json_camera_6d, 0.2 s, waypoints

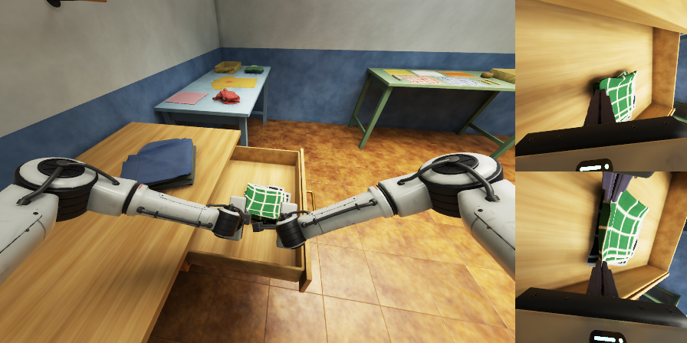R 97 183 659, 7 16 98, 14 -98 15, 2. L -51 167 678, 11 16 98, 13 -98 15, 2. Base. Head 0 42. Camera 1287, 0 -74 -67
{"right": {"position": [0.097, 0.183, 0.659], "rotation": [-0.988, -0.123, 0.091, 0.136, -0.979, 0.152], "gripper": 0.002}, "left": {"position": [-0.051, 0.167, 0.678], "rotation": [-0.986, -0.109, 0.127, 0.128, -0.981, 0.148], "gripper": 0.002}, "base": [0.000, 0.000, 0.000], "head": [-0.002, 0.734]}

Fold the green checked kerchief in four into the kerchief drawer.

{"right": {"position": [0.097, 0.182, 0.657], "rotation": [-0.988, -0.118, 0.096, 0.131, -0.981, 0.142], "gripper": 0.015}, "left": {"position": [-0.052, 0.166, 0.676], "rotation": [-0.986, -0.111, 0.126, 0.128, -0.982, 0.139], "gripper": 0.015}, "base": [0.000, 0.000, 0.000], "head": [-0.002, 0.734]}
